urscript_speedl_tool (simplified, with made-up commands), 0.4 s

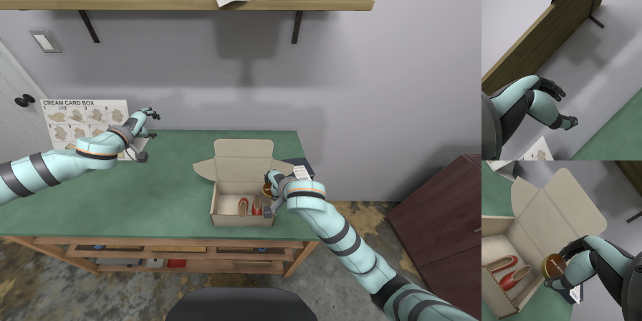R 97 469 332, -4 97 24, -22 -24 94, 44, tips 13 9 105, 18 66 106, 4 65 106. L -280 334 484, 13 70 70, -14 71 -69, 44, tips 12 -11 104, 18 -67 105, 4 -67 105. Base. Head 1 44. Camera 1487, 0 72 70, 100 0 0

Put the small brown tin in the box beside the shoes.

right: speedl(in_tool([0.221, 0.047, 0.078, 0.36, 0.04, -0.15]), a=5)
right: rq_move(162)
right: set_thumb([0.000, 0.000, 0.000])
right: set_index([0.000, 0.000, 0.000])
right: set_middle([0.000, 0.000, 0.000])
left: speedl(in_tool([-0.001, 0.000, 0.000, 0.00, 0.00, 0.00]), a=5)
left: rq_move(115)
left: set_thumb([0.000, 0.000, 0.000])
left: set_index([0.000, 0.000, 0.000])
left: set_middle([0.000, 0.000, 0.000])
set_base([0.000, 0.000, 0.000])
set_head([0.00, 0.00])
